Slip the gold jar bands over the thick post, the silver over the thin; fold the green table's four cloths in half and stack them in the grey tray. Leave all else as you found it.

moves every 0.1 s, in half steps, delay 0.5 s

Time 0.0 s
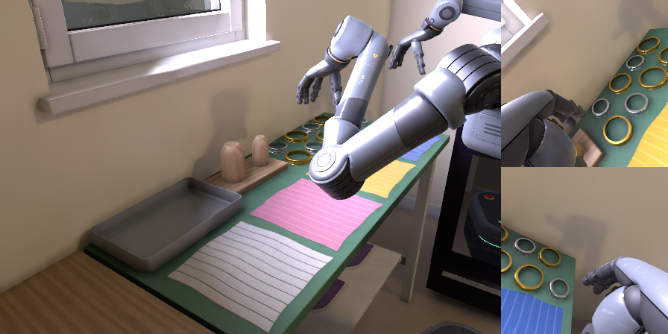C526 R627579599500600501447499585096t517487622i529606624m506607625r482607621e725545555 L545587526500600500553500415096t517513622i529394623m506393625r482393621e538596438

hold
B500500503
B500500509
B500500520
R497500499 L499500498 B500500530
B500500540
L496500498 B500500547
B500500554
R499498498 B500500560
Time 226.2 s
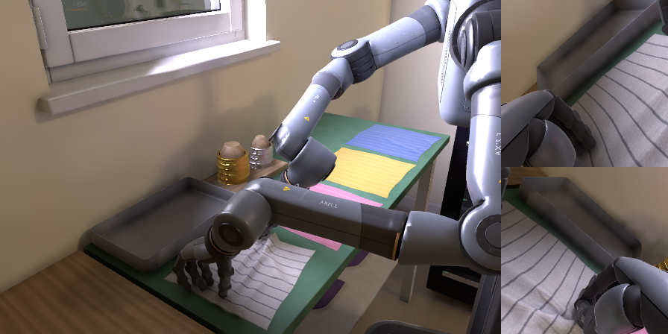C526 R502635445501600499417502556000t523557615i525564627m506558624r485579621e558555506 L473639406500600500577500436025t517485624i524444624m506443624r485422621e575585364

L500500500500500500500
hold
L498502501
L500502500
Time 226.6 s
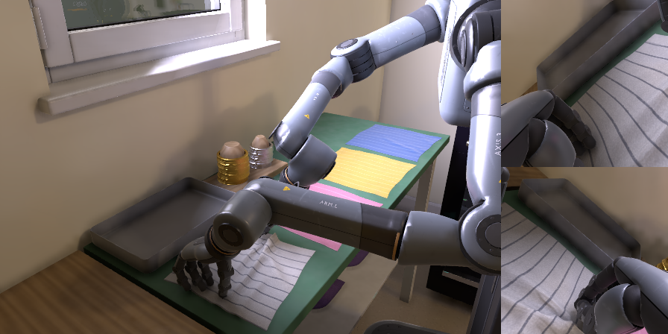C526 R502635444501600499417502556000t524557615i525565627m506558624r485579621e558554507 L473639406500600500577500436025t517485624i524444624m506443624r485422621e575585364

hold
R500500500t499498501i499494498m500501500r501494501
R502492499501500502500t493472509i500500498m500507500r501488500
R506480494t493466508i501507499m500512500r501492500
R519480484505500504500t495466506i501513499m500515500r500502499
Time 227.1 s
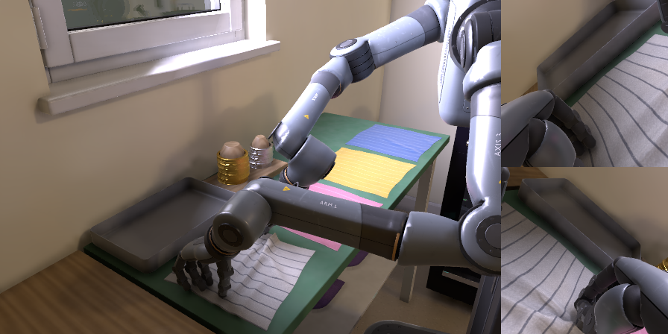C526 R502635444501600499417502556000t524557615i525565627m506558624r485579621e558554507 L473639406500600500577500436025t517485624i524444625m506442624r485422621e575585364

R535488472508500509500m500513500r499507500
R542500465507500512500
R539510467506500510500
R531516477506500506500i500501500e511518472
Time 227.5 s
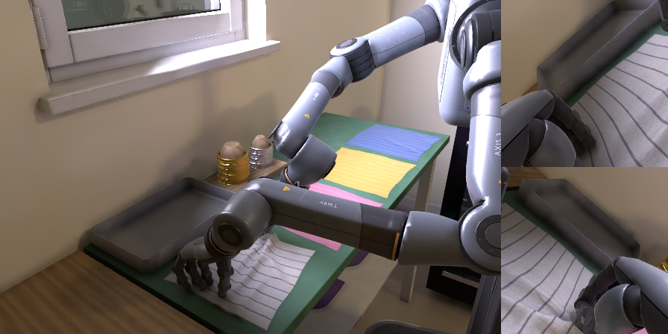C526 R502634444501600499417501556000t522552617i525563626m506559624r485573622e558554507 L473639406500600500577500436025t517485624i524444625m506442624r485422621e575585364

R520520486502500503500e513524483
R509516492501500502500e510516489
R502508499
hold
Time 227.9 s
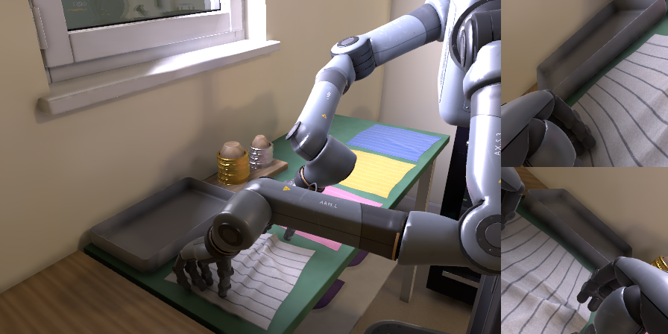C526 R508631439495600503417494556040t517519623i526575625m506576624r485576621e558553503 L473639406500600500577500436025t517485624i524443625m506442624r485422621e575585364

hold
hold
R500504500499500498500
R498508501
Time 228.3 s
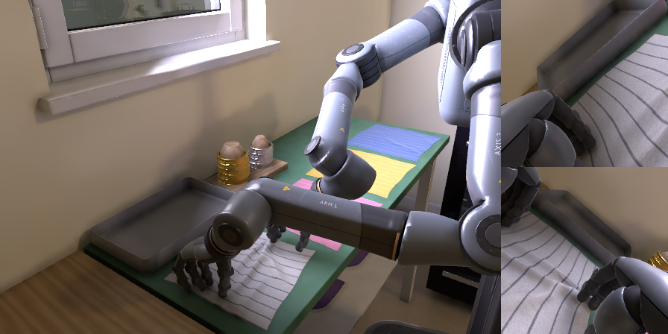C526 R513635436491599506418490556042t517518623i526576625m506577624r485576621e560556499 L473639406500600500577500436025t517485624i524443625m506442624r485422621e575585364

R497512502498500497500
R498512501497500495500
R498510501
R500506500
R500506500
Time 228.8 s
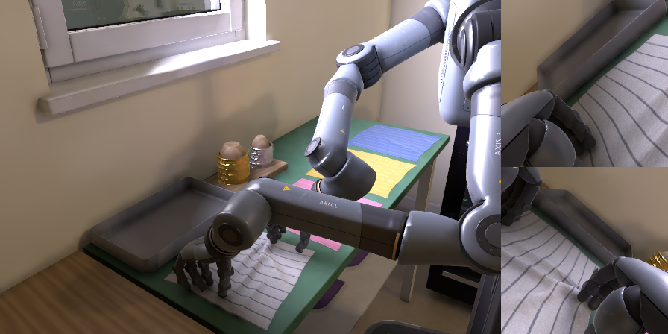C526 R513635436492600505417490556042t517518623i526576625m506577624r485576621e560556499 L473639406500600500577500436025t517485624i524443625m506442624r485422621e575585364

Rt500499501
hold
Rt501498501
hold
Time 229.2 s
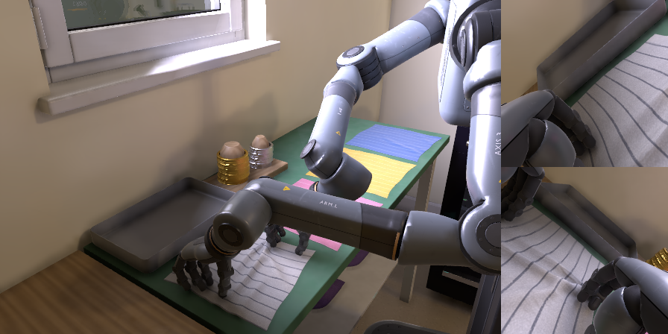C526 R513637436494600504417493556042t516518623i526576625m506577624r485576621e561557499 L473639406500600500577500436025t517485624i524443625m506442624r485422621e575585364

hold
Rt501494500i500504500m500503500r500504500
R502504499t502486500i501509500m500509500r499509500
R505504497t502478499i501514500m500514500r499514500
R507504496t502475499i501512500m500513500r499512500
R508506493t501475498i501508500
R509506492t500479497
R511506491t500481497i500504500
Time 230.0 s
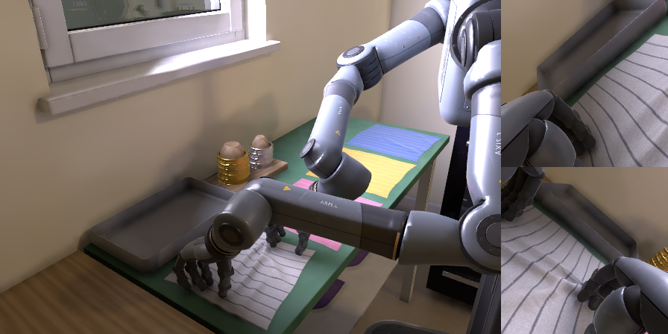C526 R513637436495600503417494556042t516518624i526577625m506577624r485577621e561557499 L473639406500600500577500436025t517485624i524443625m506442624r485422621e575585364

R509504492i500501500e506512499
R509504495t499507501i500497500m500498500r500495500
R505504497t499525503i499490500m500494500r501494500
R505504497t500540501i499483500m500490500
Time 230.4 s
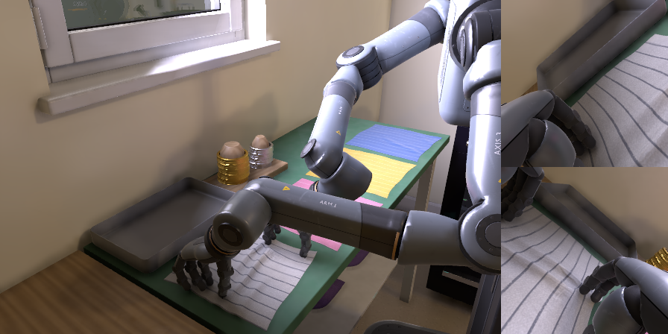C526 R513637436494600504417493556069t518505624i527589625m506591624r483591621e561557499 L473639406500600500577500436025t517485624i524444625m506442624r485422621e575585364

R503504501t502544498i499482499m500490499
R499506503t502531497i499489499m500492499r500496500
Rt500485499i501514500m500507501r500504500e504508500
Rt499466500i502520501m500512501r499507500
